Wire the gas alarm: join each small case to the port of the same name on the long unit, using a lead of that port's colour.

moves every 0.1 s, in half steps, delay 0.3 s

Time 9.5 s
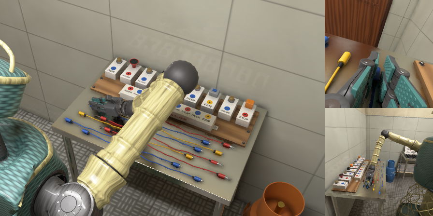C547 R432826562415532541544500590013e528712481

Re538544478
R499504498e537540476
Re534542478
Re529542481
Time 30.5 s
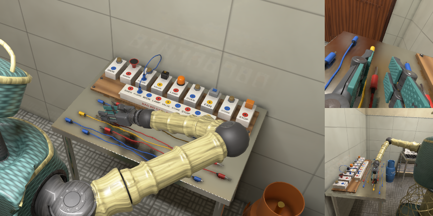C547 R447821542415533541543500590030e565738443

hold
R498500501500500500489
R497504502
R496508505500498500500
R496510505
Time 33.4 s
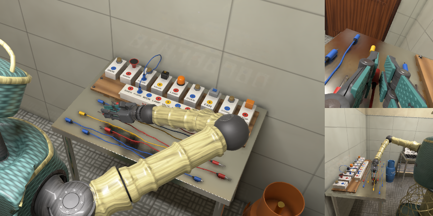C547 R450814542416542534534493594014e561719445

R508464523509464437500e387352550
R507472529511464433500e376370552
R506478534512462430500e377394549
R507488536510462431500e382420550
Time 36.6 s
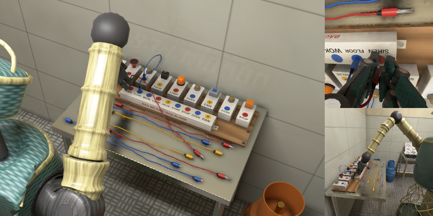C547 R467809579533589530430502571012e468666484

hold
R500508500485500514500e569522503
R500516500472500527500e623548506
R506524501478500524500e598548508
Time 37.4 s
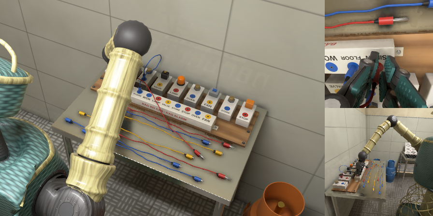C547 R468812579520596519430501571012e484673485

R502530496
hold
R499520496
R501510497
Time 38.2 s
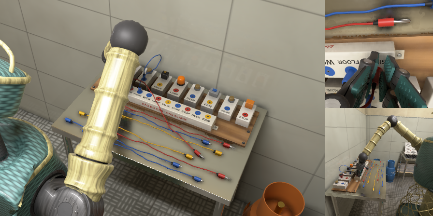C547 R468814579521596519430502571013e483674486

R499498498
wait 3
R499498498500500500510
hold
hold
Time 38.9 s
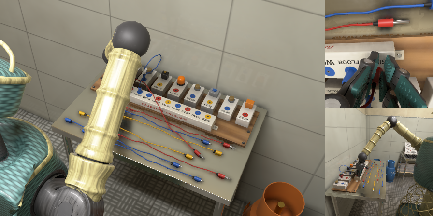C547 R468814579520596518430502571013e484675486

hold
R497494499
R495478496
R490454492500500500507
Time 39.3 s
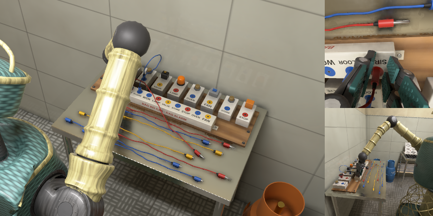C547 R468814579520596518430502571023e484675486

R483422485e505456463
R480396477497498499500e513444451
R487382468491494501500e526442440
R506388453482490502500e543454438
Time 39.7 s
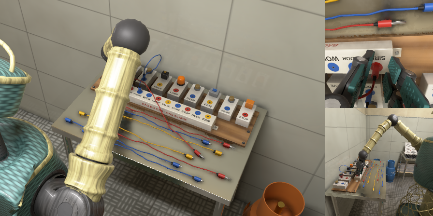C547 R465805578520596518430502571030e484669482

R536412434473482503500e570470438
R564444418466476503500e584488446
R584476412461472502500e588508459
R592500414455470501500e582524473
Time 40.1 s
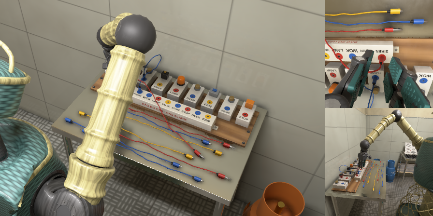C547 R467782568519598509424509564030e492658468

R594514420452468500500e571534488
R593522423451466501500e557538496
R594524425449464502500e545540504
R594524427448464500500e537540509
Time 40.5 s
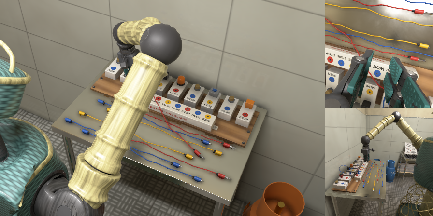C547 R485779550519597483412524541030e510662461

R592524428448464500500e529538515
R590526430445462500500e523538516
R591526431445462500500e519538519
R591528431448464500500e516534518
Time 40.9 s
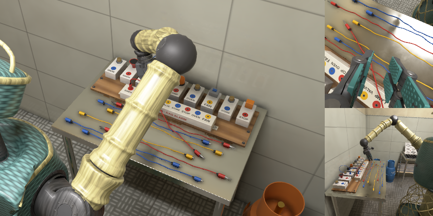C547 R505784534525586456405531506030e519669462

R590528430448464500500e516530514
R590532430450464499500
R592540428451464501500e483516525
R585554433453466502500
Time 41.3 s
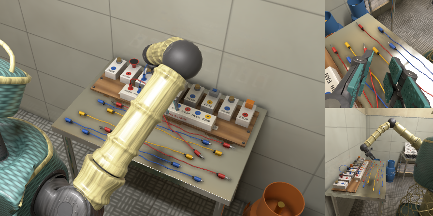C547 R524789520539565436408525469030e523676465

R573574443458470498500
R559594455464472500500e506570546
R539606472471478500500e507584551
R519598485481486500500e502580547
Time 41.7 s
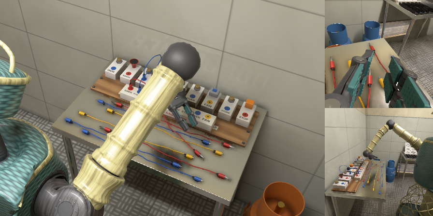C547 R542801506556543429419509442030e522683471

R506570494e499558532
R501540497e501532516
R502516499
hold
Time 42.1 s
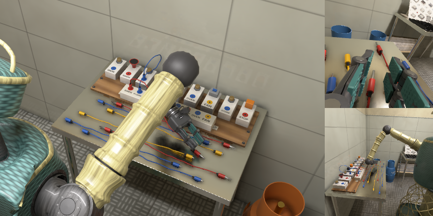C547 R547820502563533429425500433030e522698480

hold
R497500499
R497502499500498500489
R500504500
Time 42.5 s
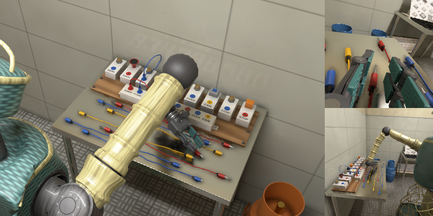C547 R548822502563533430426500433030e523700480

R500508500
R500510500
R500510500
R498510501
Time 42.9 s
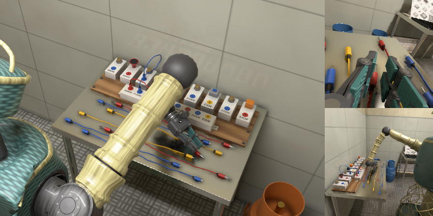C547 R547823502564533430426500433019e522700481

R498512501
R500512500
R500512500
R500510500
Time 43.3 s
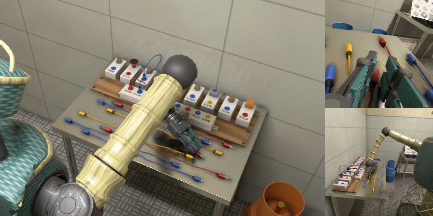C547 R547826502564533430426500433019e522702482

R500500500
hold
hold
hold
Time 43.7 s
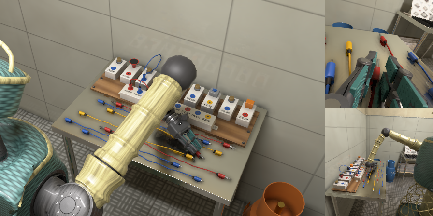C547 R547827502564533430426500433019e522703482

hold
hold
R499500498500500500481
hold
hold
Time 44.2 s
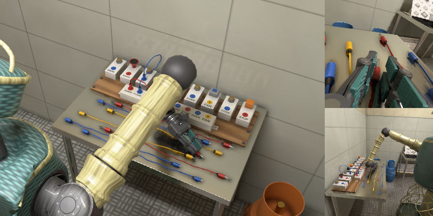C547 R548827502564533430426500433019e522703482

hold
R498496501
R496482505
R491462508
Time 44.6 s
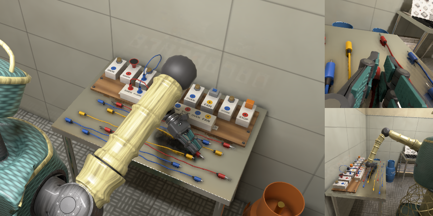C547 R547827502564533430426500433012e522703482

R481432515506502501500e495446477
R472404523514506503500e497422462
R456392536522510507500e496412453
R438396545528512510500e492416451
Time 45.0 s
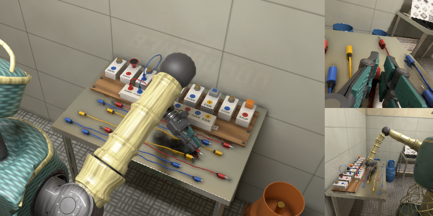C547 R545819504563534431426500433012e521696480

R422408556534516512500e491428453
R413420561538518514500e491440461
R408434564542518513500e494450466
R403446568546520516500e495458467
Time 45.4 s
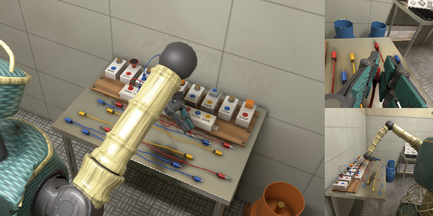C547 R533797513555552435420508440013e519679470

R400454570547522517500e496466469
R399458573550522518500e500470471
R403464578550522518500e501476476
R410470585551522519500e501482483
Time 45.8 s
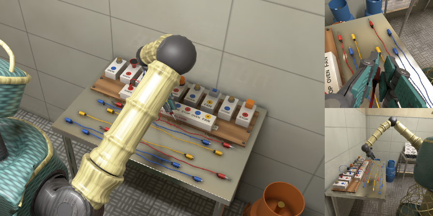C547 R513785527540576449412517456013e517669463

R418480598551522519500e500492493
R428484609551522517500e498500501
R435490616551520517500
R440496620549518516500
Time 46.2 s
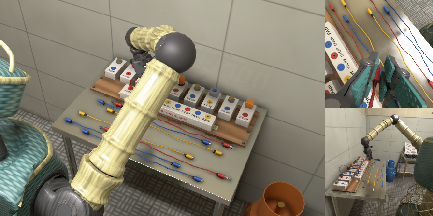C547 R493778545523594475404517477013e516665460

R446498626546518516500e485518529
R451504630543518515500e482526538
R454510630540516514500e474530548
R456522627535514510500e465536556
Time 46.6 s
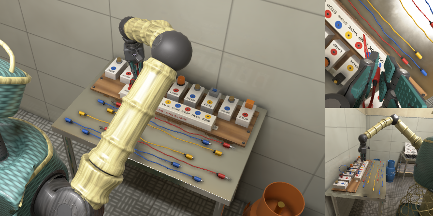C547 R480776570510599506401511496013e513667465

R460552612527510509500
R467586593519506504500
R483608561511504502500e473566561
R490608533e484562546
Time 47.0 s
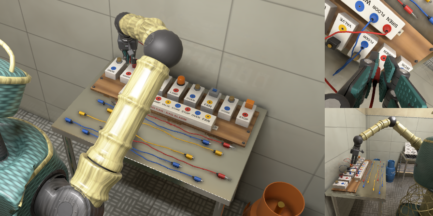C547 R470781596504596528400501508013e506675477

R498584511e492546532
R501554502
R500526500
hold
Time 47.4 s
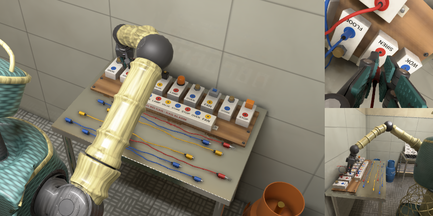C547 R468802605503595532400500510013e502688487

hold
hold
hold
hold
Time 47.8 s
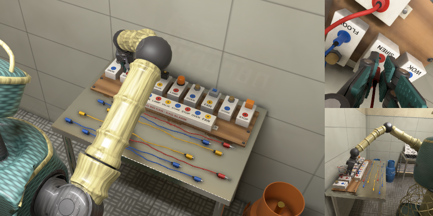C547 R468805605503595532400500510013e501689488

R500502500
hold
hold
hold
R498500501502500499500
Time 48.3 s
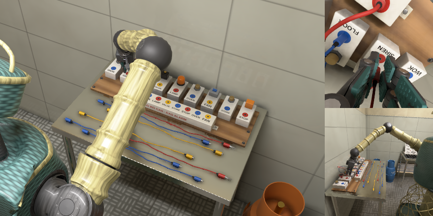C547 R468805605503595532400500510013e501689488

R497500502
R497502502
R498504501
R500508500
R500512500
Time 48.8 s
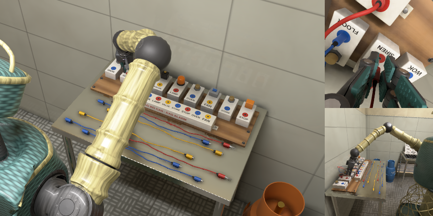C547 R467805605503594533400500510013e500689488

hold
R499504498
hold
hold
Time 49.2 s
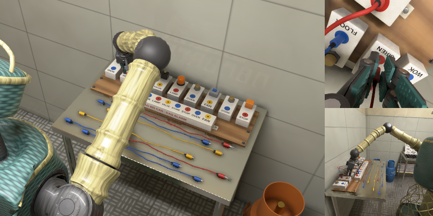C547 R467807605503594533400500510013e500690489

R500512500
R500524500
R500530500
R502528499
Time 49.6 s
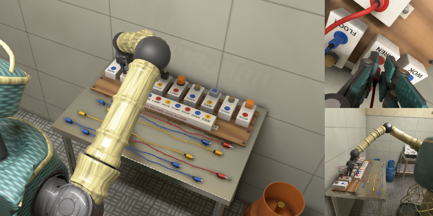C547 R467808605503594533400500510013e500690489

R502528499
R502530499e501518509
R503528498e503518508
R502524496e502514506
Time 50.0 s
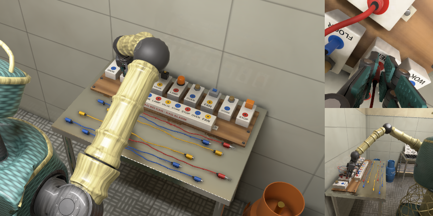C547 R467813605503594534400500510013e499692490

R502524496
R502522496
R502510499
R500498500
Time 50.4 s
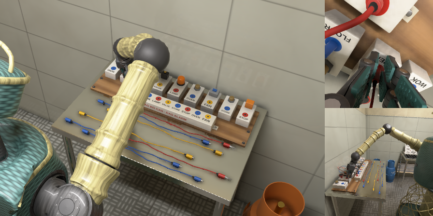C547 R467814605503593535400500509013e500693491

R500496500
hold
hold
R499498498
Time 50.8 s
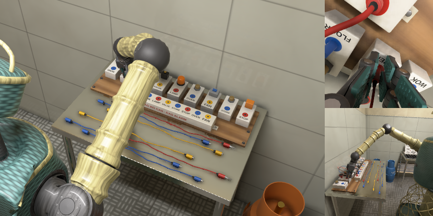C547 R467814605503594533400500510013e500693491

hold
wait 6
R500500500500500500510
hold
hold
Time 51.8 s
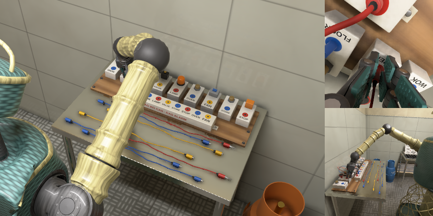C547 R467814605503594533400500510013e500693491

hold
R499494498
R498480494
R497458485499500498507
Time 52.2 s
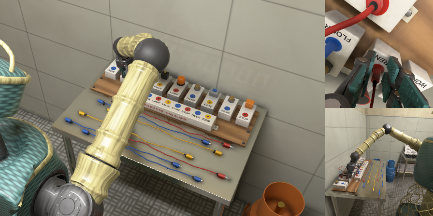C547 R467814605503594533400500510023e500693491

R497426473
R498398463e519434452
R503384450493496497500
R514386436487490494500
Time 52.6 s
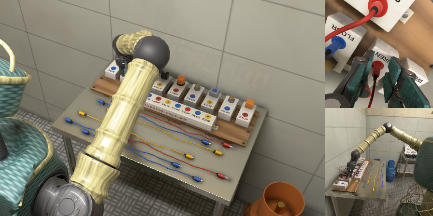C547 R467805602504594533400501510030e499686487

R532406417479486490500
R549434399471482485500e537454440
R567466390465480482500e538470449
R576492389461478480500e532482460
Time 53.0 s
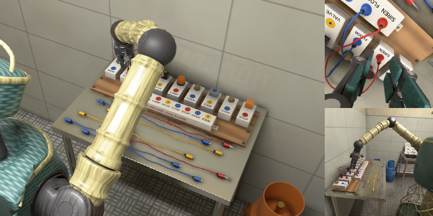C547 R470783589507596526400506503030e505671474

R578510392457474478500e523490473
R578516397455472474500e514492484
R578520397452472474500e503494493
R577524398452472474500e494496499
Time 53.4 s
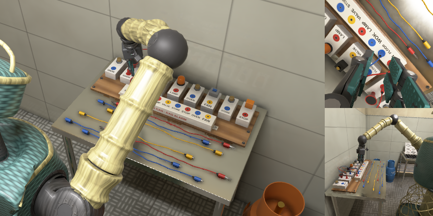C547 R485779566518598502403519483030e512666464

R576524401451470472500e491496504
R574524402451470472500e485496507
R573524400451470472500e483498511
R573526400451470472500e482500512
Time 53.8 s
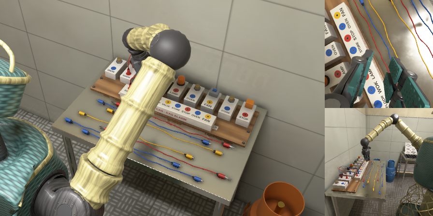C547 R502783544539589477414526455030e512664462

R575528399454472473500e483502514
R575530399454472473500e483504518
R572534398456472473500e485510521
R569546400459474477500e488522529
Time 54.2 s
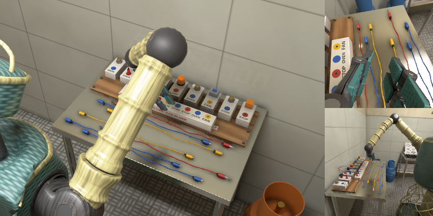C547 R518789523561569461432521430030e510664464

R562570412463478479500e492544546
R550590430469480482500e492568565
R533606455474484486500e491588575
R517604475482490490500e492594572
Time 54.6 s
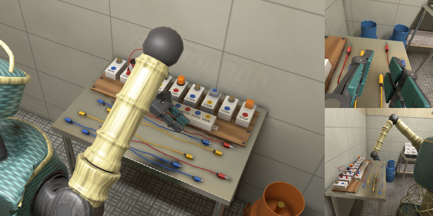C547 R533799502579545458449508414030e508668470

R505580490491494494500e497574550
R501548497
R499520498
hold
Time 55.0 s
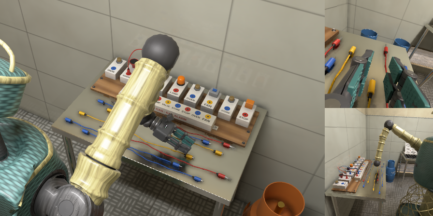C547 R538819496585533459457500410030e506686484

hold
R500500500
hold
R500500500500500500489
R500504500
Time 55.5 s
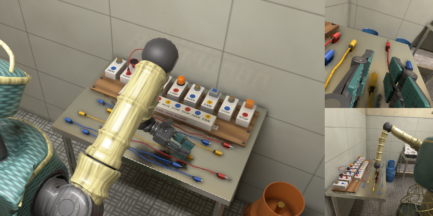C547 R538822496586533460457500410030e506688485

R500508500
R500510500500498500500
R498510501
R497510499
R500512500
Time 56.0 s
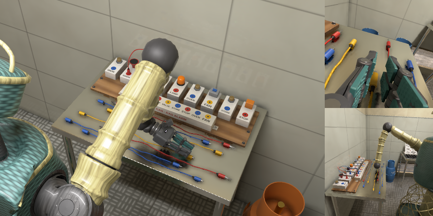C547 R538823496586533460457500410019e506689486

R500512500
R500512500
R500510500
R500500500
